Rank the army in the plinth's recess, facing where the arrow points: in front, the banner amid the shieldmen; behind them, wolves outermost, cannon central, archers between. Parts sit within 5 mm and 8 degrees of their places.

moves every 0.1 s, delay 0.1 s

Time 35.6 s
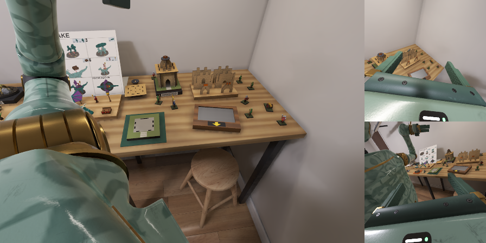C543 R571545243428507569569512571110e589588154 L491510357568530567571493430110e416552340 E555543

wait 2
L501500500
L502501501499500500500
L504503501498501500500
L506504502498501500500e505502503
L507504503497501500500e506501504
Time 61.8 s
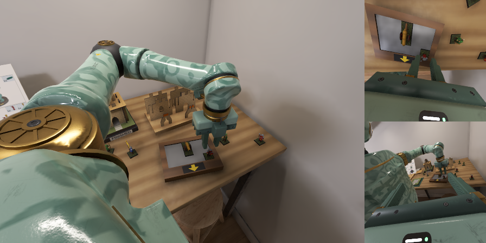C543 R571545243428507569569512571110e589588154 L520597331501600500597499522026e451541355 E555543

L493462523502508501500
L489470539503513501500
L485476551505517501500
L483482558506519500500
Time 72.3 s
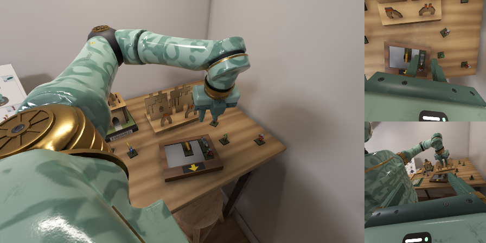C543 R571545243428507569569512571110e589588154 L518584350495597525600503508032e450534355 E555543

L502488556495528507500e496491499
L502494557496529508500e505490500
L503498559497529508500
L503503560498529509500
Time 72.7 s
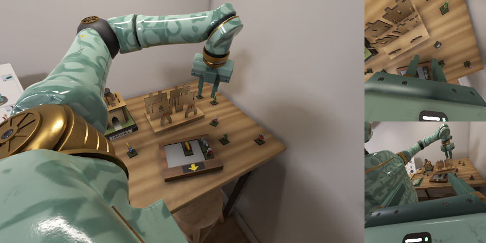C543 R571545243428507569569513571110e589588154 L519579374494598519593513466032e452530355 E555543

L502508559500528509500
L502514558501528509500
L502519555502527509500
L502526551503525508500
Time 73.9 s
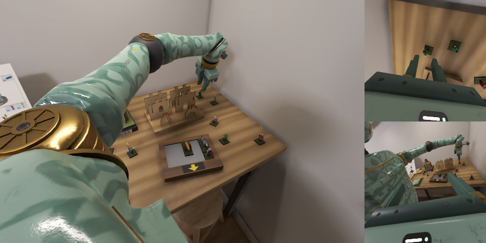C543 R571545243428507569569512571110e589588154 L521603419487595527541530414032e476540355 E555543

hold
hold
L499507502
L499514504
L498517505
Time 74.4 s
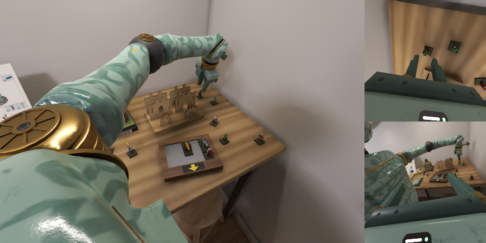C543 R571545243428507569569512571110e590588154 L521606420487595528541530414032e477542355 E555543

L498516505
L498513504
L498510503
L499506502
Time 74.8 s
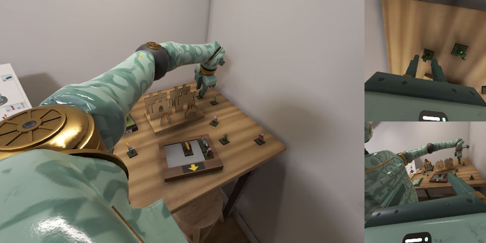C543 R571545243428507569569512571110e589588154 L520612422487595527541530414032e479545354 E555543

hold
L500500500
L500500500500500500480
hold
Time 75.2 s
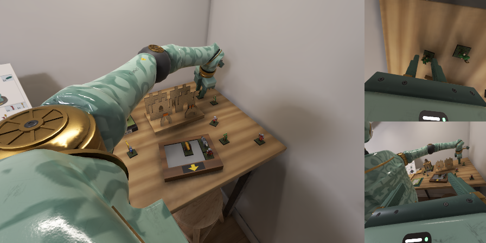C543 R571545243428507569569512571110e590588154 L520614422487595528541531414032e480546354 E555543

hold
hold
L499500500
L499500500500500500496
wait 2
L499500500500500500516
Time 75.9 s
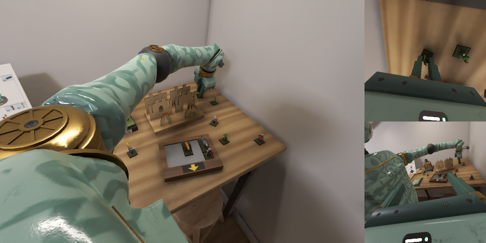C543 R571545243428507569569512571110e589588154 L520613422487595528541530414016e480546354 E555543

hold
hold
L500499499
L501497499
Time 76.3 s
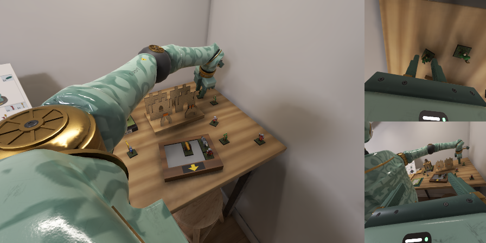C543 R571545243428507569569512571110e589588154 L520614422487595527541530414032e480546354 E555543

L501493498
L501489496
L501485495
L502483495
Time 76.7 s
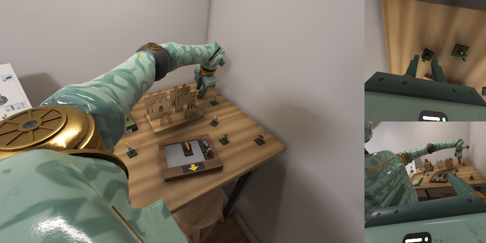C543 R571545243428507569569512571110e589588154 L520610421487595528541530414032e478543355 E555543

L502484495
L501488496
L500493498
L500495499
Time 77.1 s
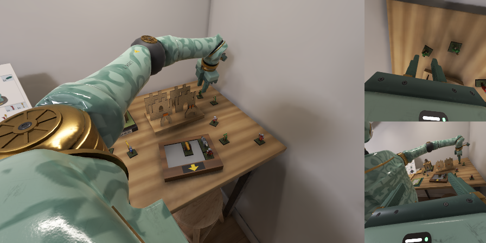C543 R571545243428507569569512571110e589588154 L521605419487595528541530414032e476540355 E555543

hold
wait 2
L500500500
hold
hold
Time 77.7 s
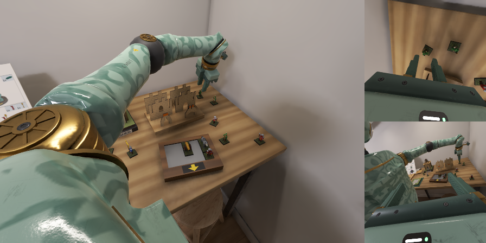C543 R571545243428507569569512571110e589588154 L521604419487595527541530414032e476540355 E555543

hold
L499499500500508500500
L499499501501515500500
L498499501501516500500
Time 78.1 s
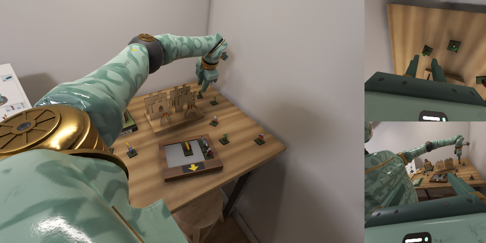C543 R571545243428507569569512571110e589588154 L521604420490595529531531410032e473540355 E554543

L499501501500513500500
L499507503500508500500
L498514504
L498516505
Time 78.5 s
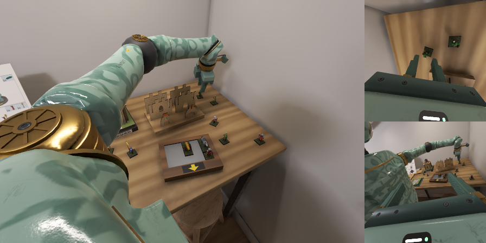C543 R571545243428507569569512571110e589588154 L521607421494595530520531407032e471542356 E555543

L499514505
L500512503
L499510502
L499506502
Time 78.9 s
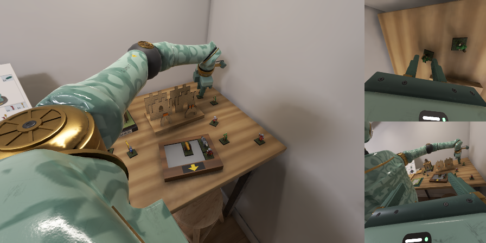C543 R571545243428507569569512571110e589588154 L520613423494595530520531407032e474545355 E555543

hold
L500500500
L500500500500500500480
hold
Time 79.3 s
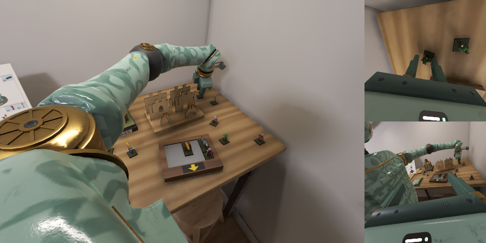C543 R571545243428507569569512571110e589588154 L520614423494595530520531407025e475545355 E555543

hold
hold
hold
L499499500500500500495
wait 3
L500489499500500500508
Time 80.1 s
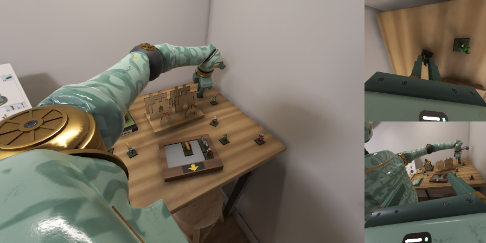C543 R571545243428507569569512571110e589588154 L520613423494595530520531407016e475545355 E555543

L500477499
L499465500
L499458498500501500500
L498457491499504500500
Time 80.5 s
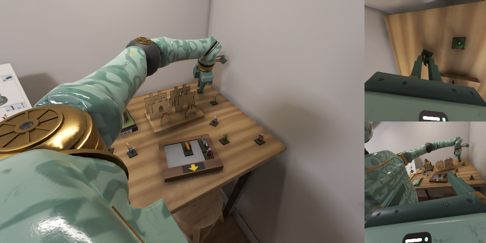C543 R571545243428507569569512571110e589588154 L520602423494595530519531407016e472538356 E555543

L497459482498508500500
L495464469497515500500
L494469457496521500500
L492477449495524500500
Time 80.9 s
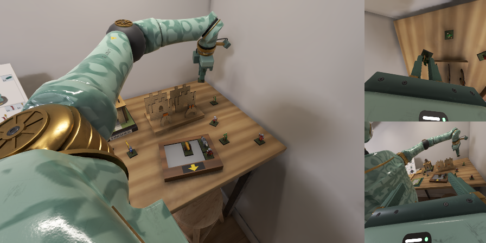C543 R571545243428507569569513571110e589588154 L519585413499596529503529404016e457531355 E555543

L492484445495526501500
L492489442494528502500
L492493440494529502500
L492498440494529502500
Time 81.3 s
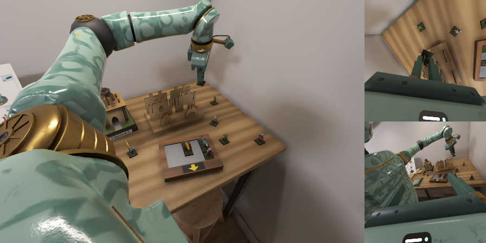C543 R571545243428507569569512571110e589588154 L516579389508597521465522409016e442531353 E555543

L491502439495529503500
L491507439495529504500
L492512442495528504500
L493518445496527504500
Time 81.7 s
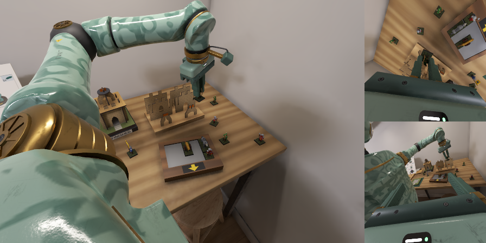C543 R571545243428507569569512571110e590588154 L512580364510599511430515431016e434533351 E555543

L493523450497524504500
L495526463497518503500e499502500
L497526476498512502500
L498521487499506501500
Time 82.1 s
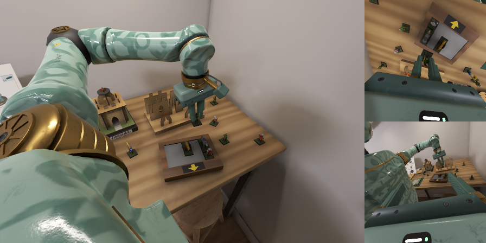C543 R571545243428507569569512571110e589588154 L510591345508600504411509455016e434535351 E555543

L499516494499502500500
hold
hold
L499500500
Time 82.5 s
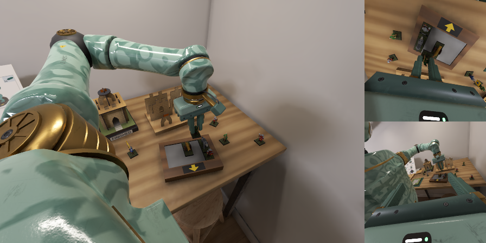C543 R571545243428507569569512571110e589588154 L510597343507600503409508458016e434536351 E555543

hold
hold
hold
hold
L500508500500500500505
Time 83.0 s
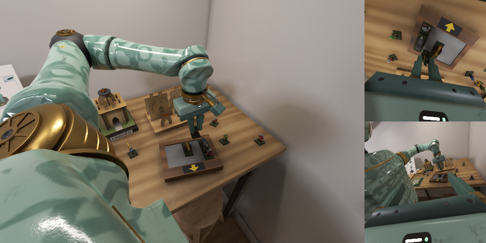C543 R571545243428507569569512571110e589588154 L510597343507600503409508458016e434537351 E555543

L500516500
L500518500
L500516499
L500514499
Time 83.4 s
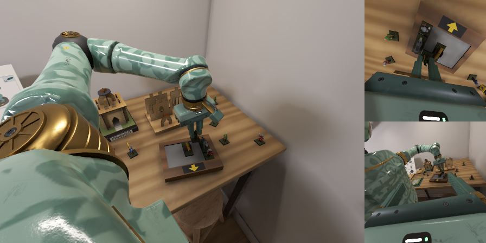C543 R571545243428507569569512571110e589588154 L510604343507600503409508458016e435538351 E555543

L499513500
L500510500
L500507500
L500504500
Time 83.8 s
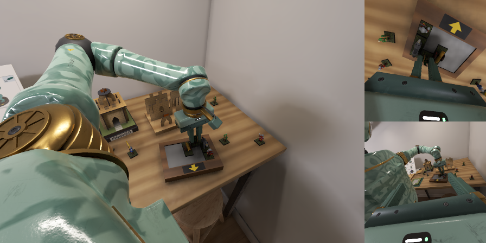C543 R571545243428507569569512571110e589588154 L510609343507600503409508458016e435539351 E555543

L499502500
L499502500
L500503499
hold
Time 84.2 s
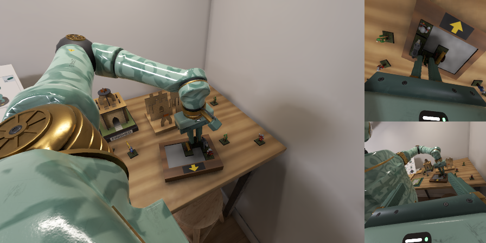C543 R571545243428507569569512571110e589588154 L510610343507600503410508458016e436539352 E555543

L500502500
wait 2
L499500501
L499500501498501500500
L499499502
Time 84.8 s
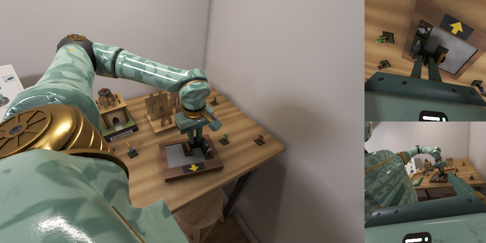C543 R571545243428507569569512571110e589588154 L510610343507600502409508458016e435539351 E555543

L499500503
L499500502
L499501501
hold
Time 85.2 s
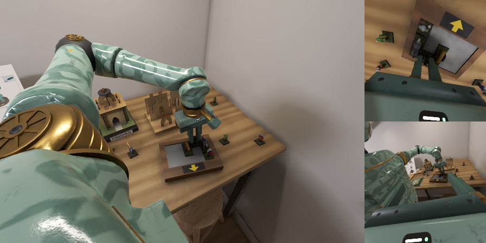C543 R571545243428507569569512571110e589588154 L509610344507600501409507459016e435539351 E555543

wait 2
L499500501500500500510
L499500501501500500505
L499499500
hold
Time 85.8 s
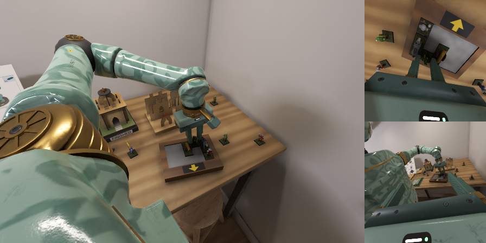C543 R571545243428507569569512571110e589588154 L509610344507600501409507459021e435539351 E555543

hold
hold
L500500500
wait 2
L500489499
L500480499
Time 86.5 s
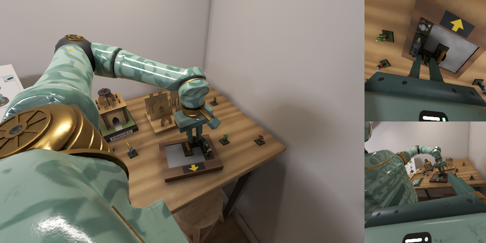C543 R571545243428507569569512571110e589588154 L509609344507600501409507459021e434539351 E555543

L501478500499499500500
L506480501499499500505
L520481502498499500500
L535481504497498500500e536485510
